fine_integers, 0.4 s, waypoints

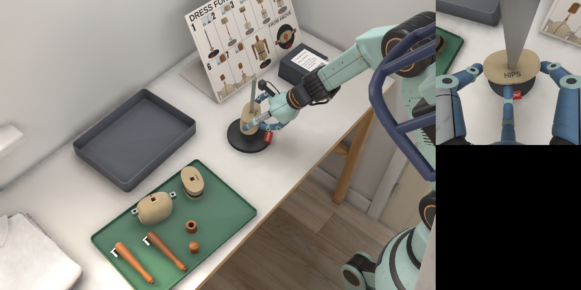R 522 -13 86, 53 24 -81, -5 -95 -32, 74, tips 0 -56 147, 55 33 146, -12 7 147. Base. Camera -63 792 1218, 42 -46 -78, -72 -69 1
52215,-1301,8571,-27332,1946,-7673,7390,0,-5630,14688,5543,3265,14612,-1242,691,14666,0,0,0

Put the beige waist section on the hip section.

52231,-1225,8541,-27329,1922,-7634,9031,0,-6701,14692,6150,3631,14616,-1790,1011,14661,1,-1,0
